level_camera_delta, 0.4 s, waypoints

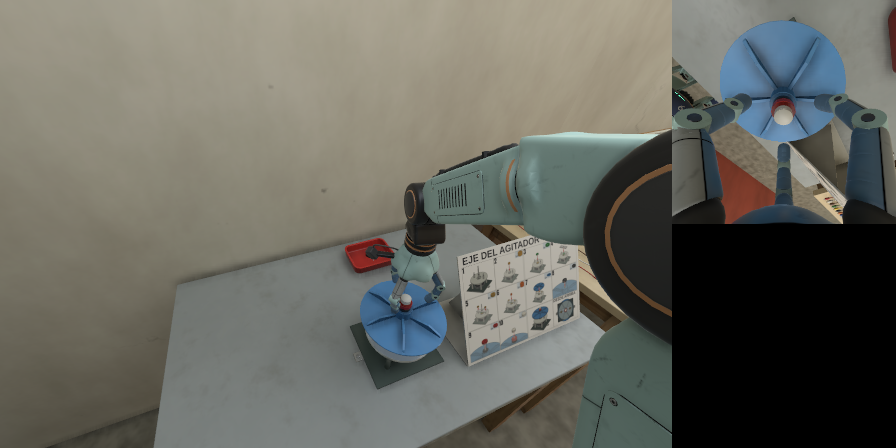R 163 499 383, 0 100 1, 66 -1 75, 80, tips 0 -49 147, 41 23 146, -42 24 147. Base. Camera 721, 0 61 79, 100 0 0

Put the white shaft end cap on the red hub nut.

R505446456500500500509t500496500i505503500m496502499 B499500500
